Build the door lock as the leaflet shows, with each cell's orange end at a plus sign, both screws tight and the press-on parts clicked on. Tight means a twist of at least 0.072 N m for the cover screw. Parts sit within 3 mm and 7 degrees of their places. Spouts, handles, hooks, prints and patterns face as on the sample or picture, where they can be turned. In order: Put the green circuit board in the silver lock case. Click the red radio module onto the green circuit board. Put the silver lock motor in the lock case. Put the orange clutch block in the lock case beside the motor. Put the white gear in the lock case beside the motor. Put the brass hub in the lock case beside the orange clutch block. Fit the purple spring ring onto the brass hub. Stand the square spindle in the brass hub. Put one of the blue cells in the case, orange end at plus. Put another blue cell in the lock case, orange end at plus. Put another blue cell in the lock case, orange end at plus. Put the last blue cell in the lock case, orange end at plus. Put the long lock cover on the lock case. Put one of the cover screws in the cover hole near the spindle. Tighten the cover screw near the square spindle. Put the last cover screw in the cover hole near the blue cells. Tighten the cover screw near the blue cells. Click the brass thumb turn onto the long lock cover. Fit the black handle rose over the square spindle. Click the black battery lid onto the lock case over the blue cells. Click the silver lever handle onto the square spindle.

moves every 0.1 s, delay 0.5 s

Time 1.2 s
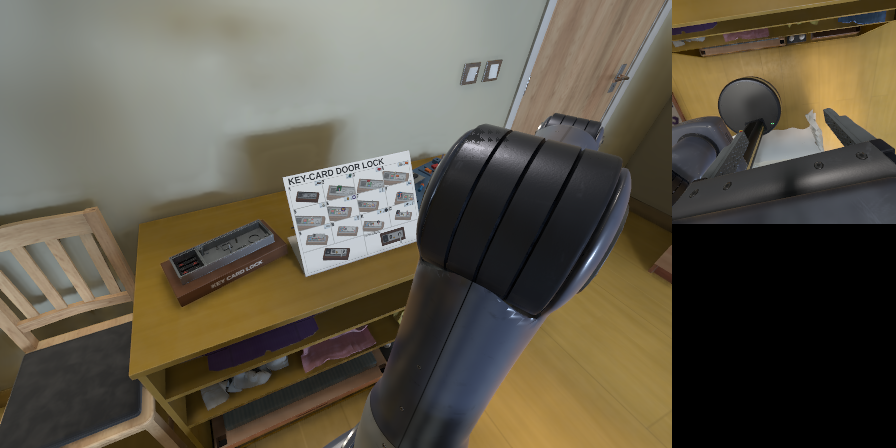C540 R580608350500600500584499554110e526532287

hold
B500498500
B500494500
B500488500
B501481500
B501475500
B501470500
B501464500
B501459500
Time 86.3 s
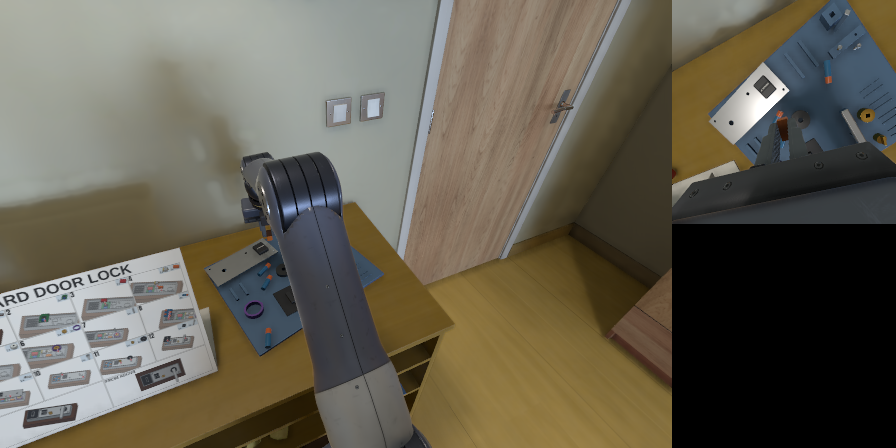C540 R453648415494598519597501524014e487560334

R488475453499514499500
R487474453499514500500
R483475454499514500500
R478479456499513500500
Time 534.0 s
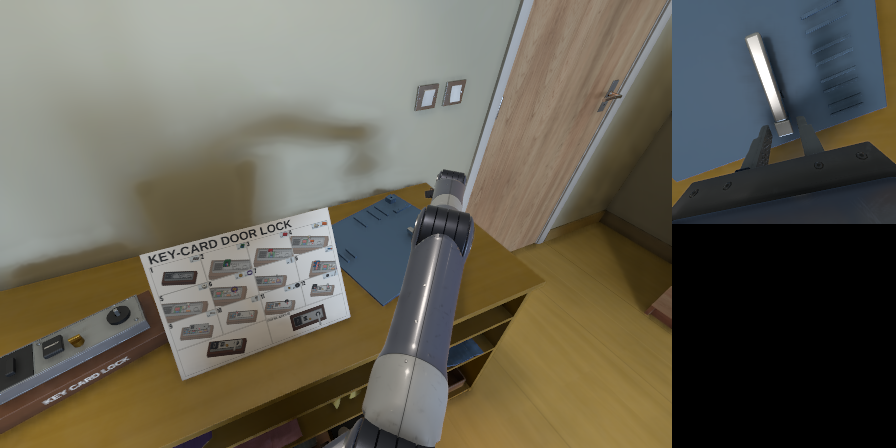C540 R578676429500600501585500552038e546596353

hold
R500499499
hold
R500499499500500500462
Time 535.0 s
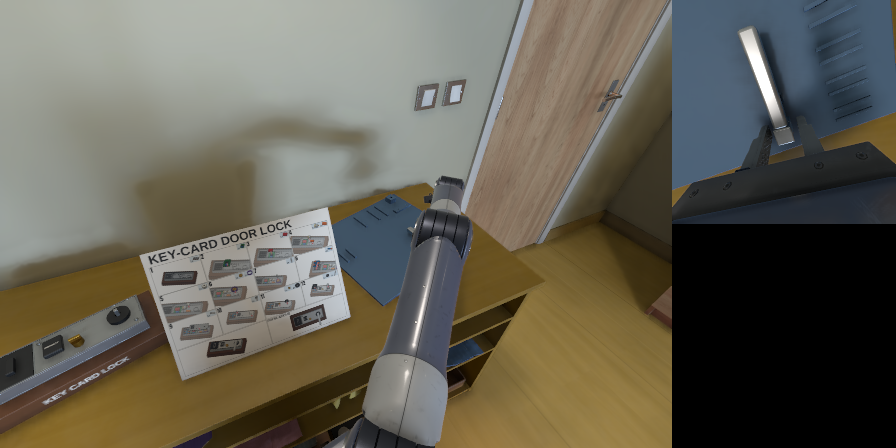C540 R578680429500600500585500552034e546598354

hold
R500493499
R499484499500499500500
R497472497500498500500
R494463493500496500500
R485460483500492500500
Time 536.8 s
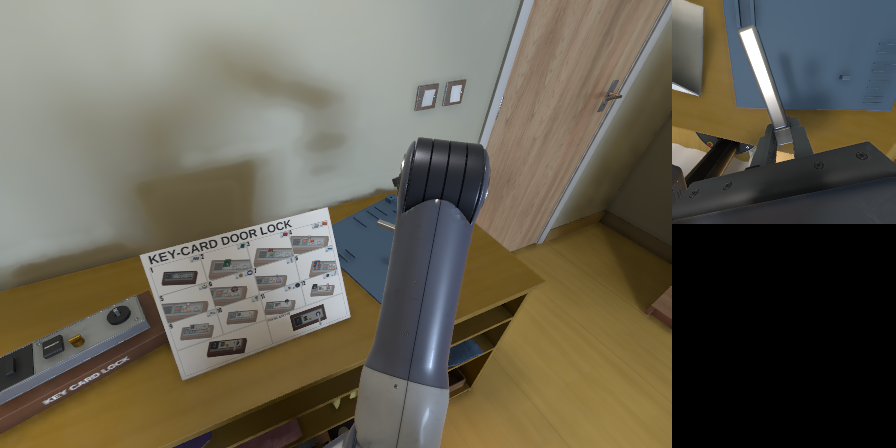C540 R550643400500600501550499587022e528549326

R456486470499479501500
R454490472499479500500
R452493475500478500500
R451496477500478501500
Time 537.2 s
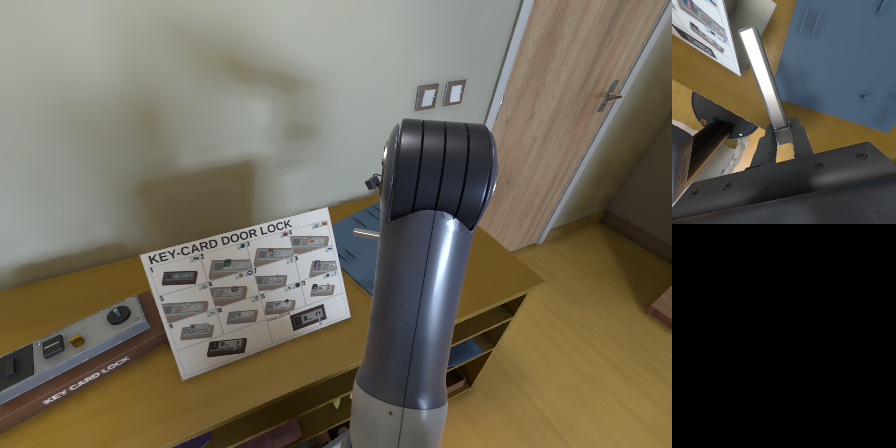C540 R534632386500600501522499597022e520538309

R450498478500478501500
R450499478500477501500
R450500478500477501500
R449500478499477500500
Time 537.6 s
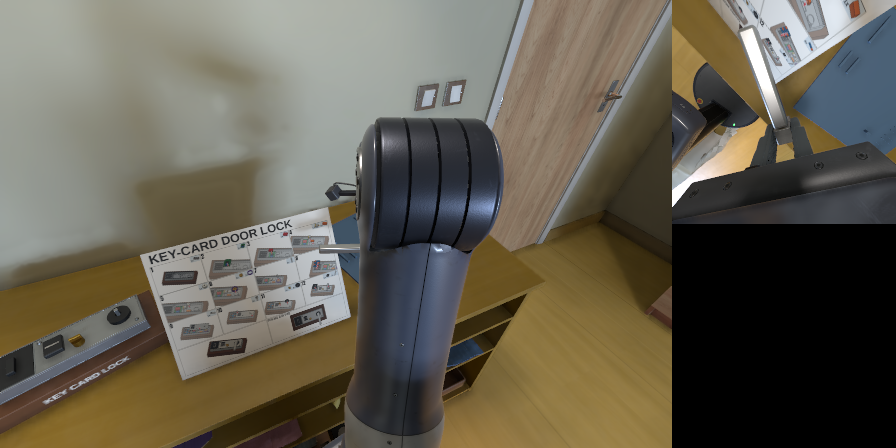C540 R517628375501600500494500600022e515534299

R450499479499478500500
R449499479500477501500
R449499479500477501500
R449499478500477501500
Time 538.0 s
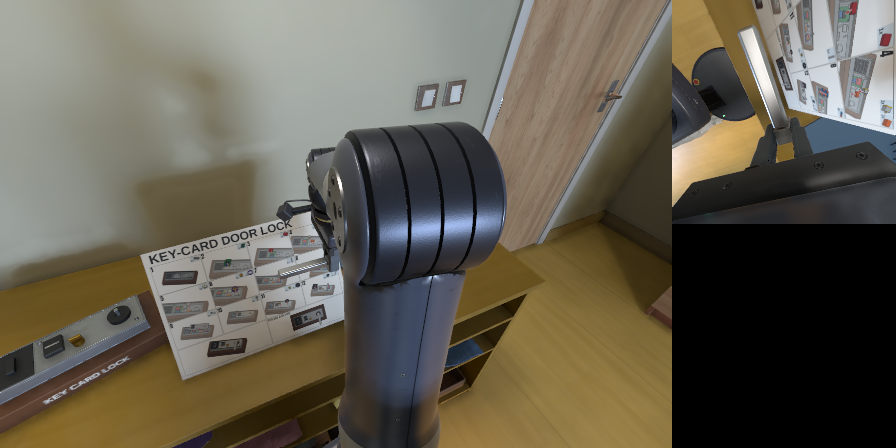C540 R492627364500600501456499590022e509532289

R450500479499478501500
R450500479499478501500
R448499479500478500500
R449499479500478500500
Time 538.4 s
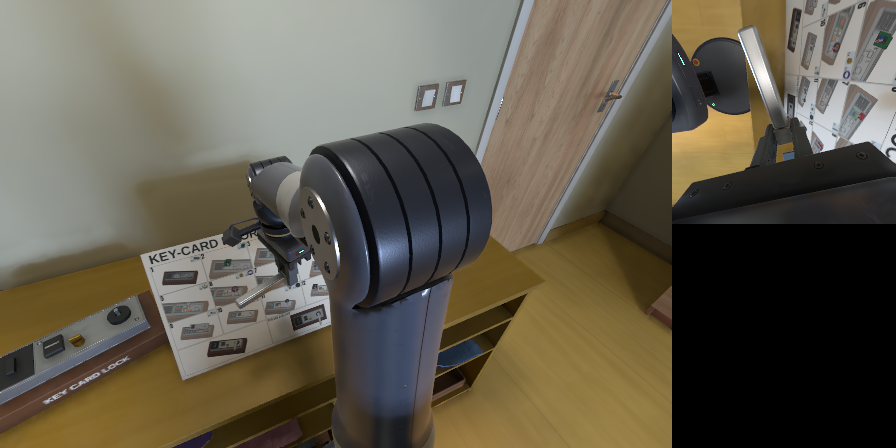C540 R472627356500600501431500573022e507532288

R450500479499479501500
R449500479499479501500
R449499479500479501500
R449500481500480501500
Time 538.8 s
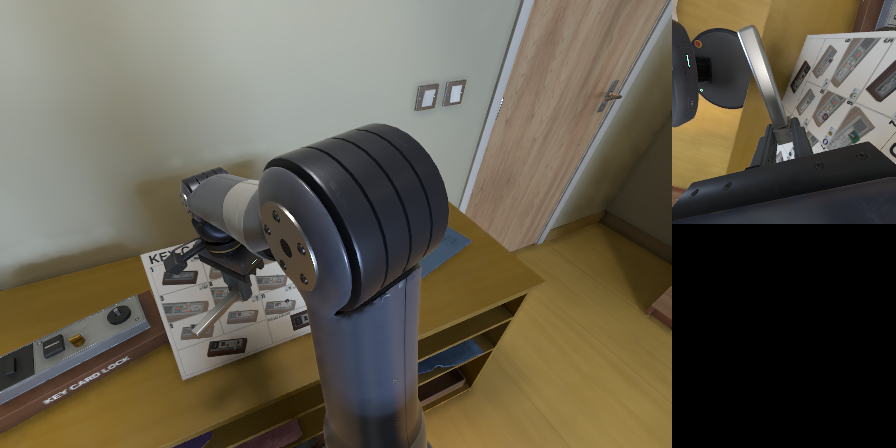C540 R447627346501600501409500541022e499533288

R448502485500480501500
R448506495499481500500
R448509505499482500500
R451513516500482501500
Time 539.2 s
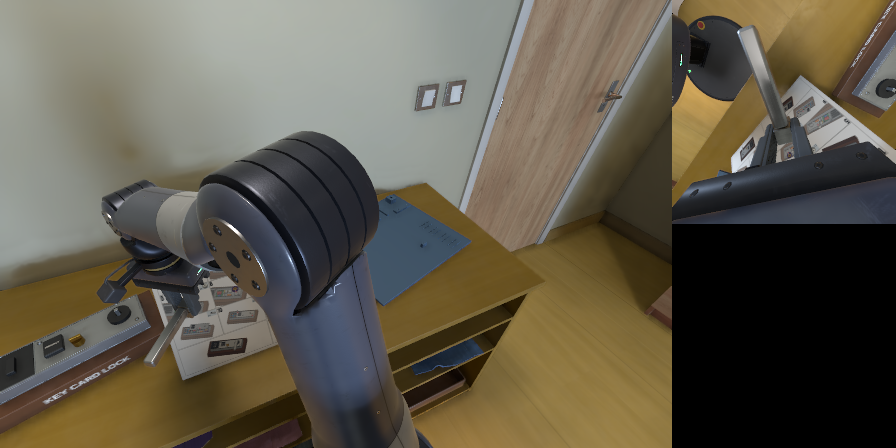C540 R424627337500600501401500510022e488536290

R456515525500482501500
R461517533500484501500
R465519537500485501500
R466521539500485501500
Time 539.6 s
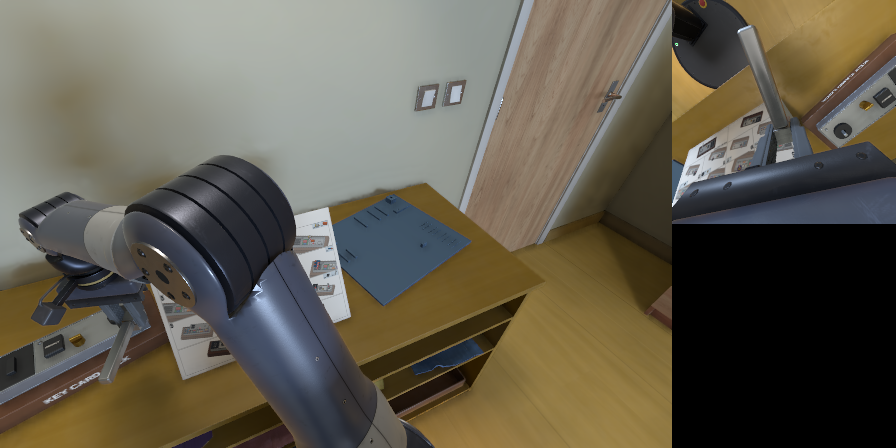C540 R404629334501600500401501484022e476541293

R468522538500486501500
R474524532500488500500
R481525523501491500500
R491522513501495501500
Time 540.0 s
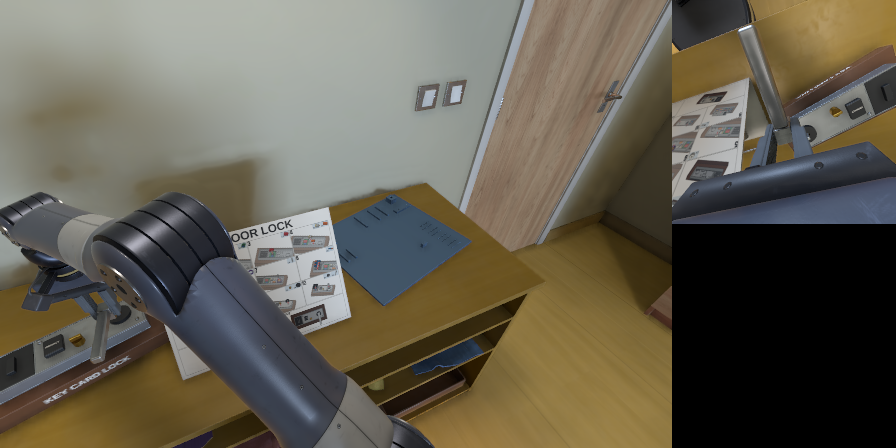C540 R383637347500600500410500456022e455561306

R498516505
R501507500
hold
hold
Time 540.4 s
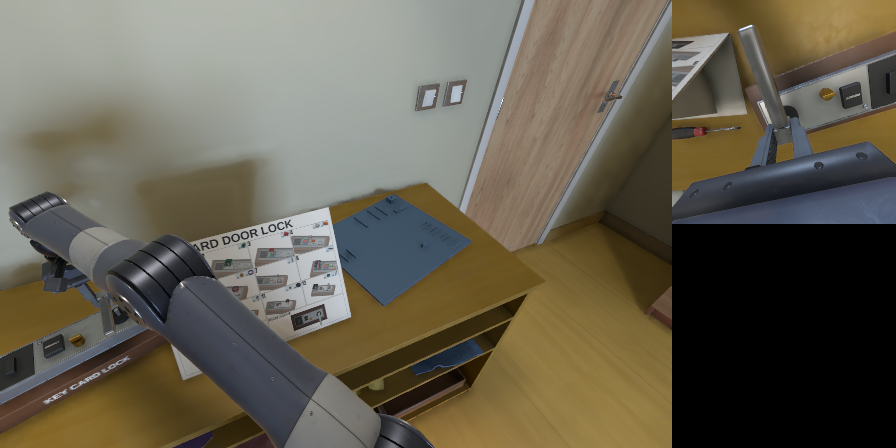C540 R372647360501600500419501442022e445579314

hold
R502499500
hold
hold
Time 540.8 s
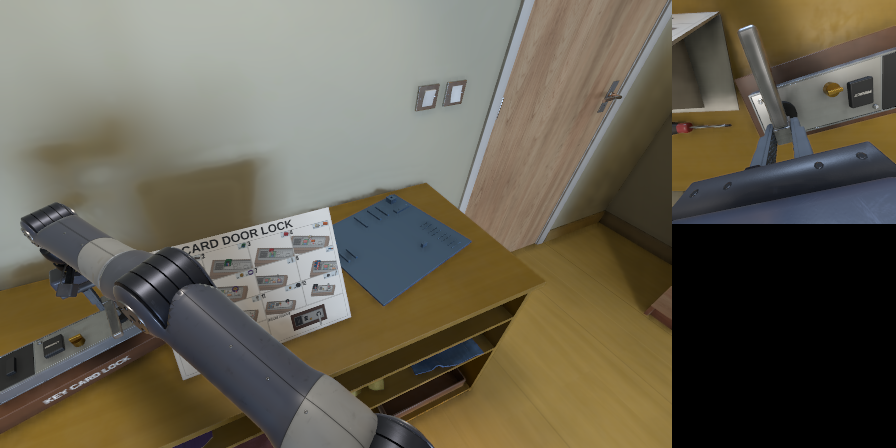C540 R370653362500600501420500439022e442587316

hold
hold
hold
R503498500
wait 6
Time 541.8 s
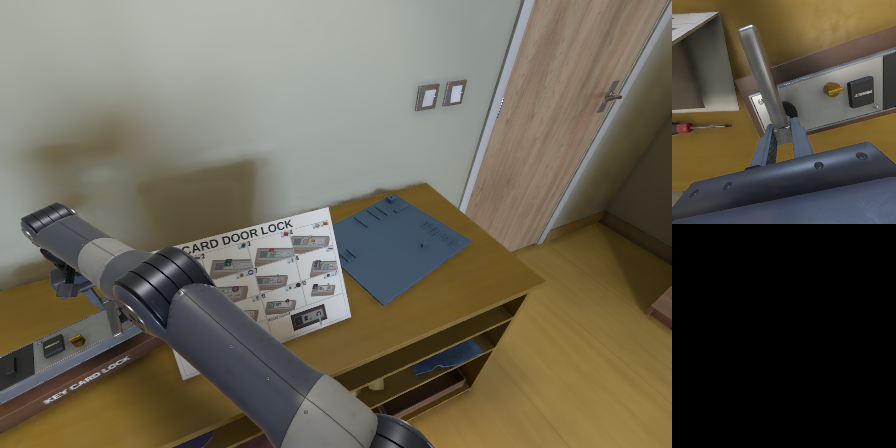C540 R371653362500600501420500439022e442586316

R502500500
R502502499499500499500
R501503499
R501503499
R502502499
R502502499
R501502500
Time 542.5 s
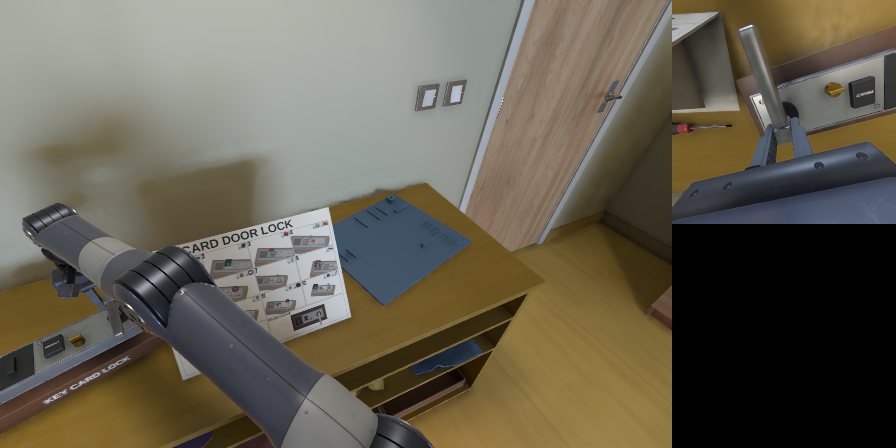C540 R371654362500600500420500439022e442587317

R501503500
hold
hold
hold
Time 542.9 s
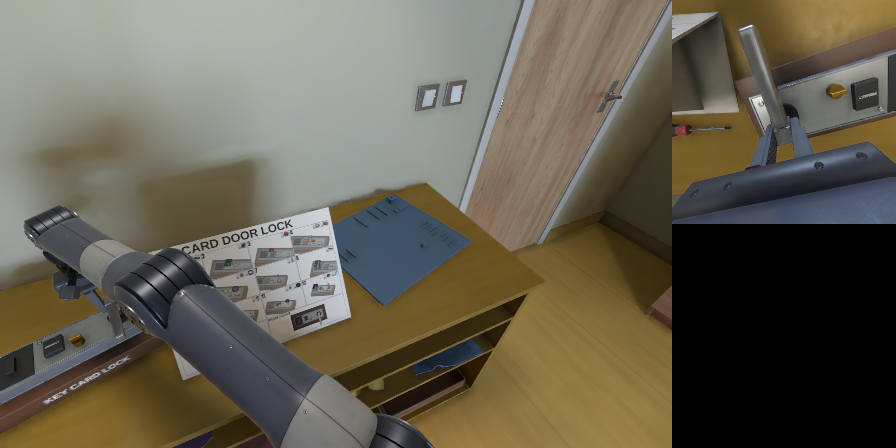C540 R371655362501600500420500439022e442588317

R502500499
R502502499
R501503500
R501503500
